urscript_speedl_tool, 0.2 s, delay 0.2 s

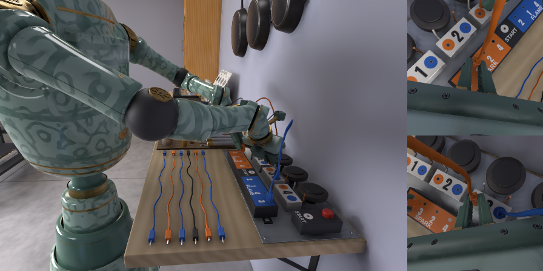R 223 316 654, 43 79 45, 72 0 -70, 12. L 147 316 765, 37 78 -50, -81 1 -59, 12. Base. Camera 1214, 1 34 94, 100 -3 0

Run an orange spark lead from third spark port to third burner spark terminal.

speedl(in_tool([-0.025, -0.006, 0.023, 0.00, 0.00, 0.00]), a=5) # right
rq_move(255) # right
speedl(in_tool([-0.036, -0.006, 0.026, 0.00, 0.00, 0.00]), a=5) # left
rq_move(255) # left
set_base([0.000, 0.000, 0.00])
